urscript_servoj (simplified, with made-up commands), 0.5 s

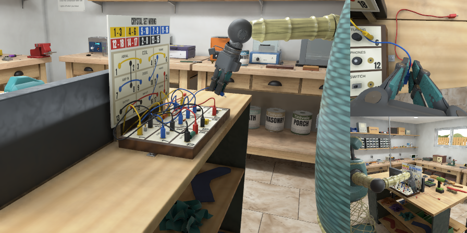R joints 118 76 63 118 -99 -72 46, 687 -441 971, 36 -1 -93, -5 -100 -1, 11. Torso joints 604. Base. Camera 52 684 1219, 57 -77 -27, -80 -60 2
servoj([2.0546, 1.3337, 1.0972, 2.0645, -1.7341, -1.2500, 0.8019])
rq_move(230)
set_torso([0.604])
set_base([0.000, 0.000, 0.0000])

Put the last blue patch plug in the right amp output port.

servoj([2.0294, 1.2715, 1.0733, 2.1781, -1.9758, -1.4433, 1.5743])
rq_move(236)
set_base([0.000, 0.000, -0.0001])
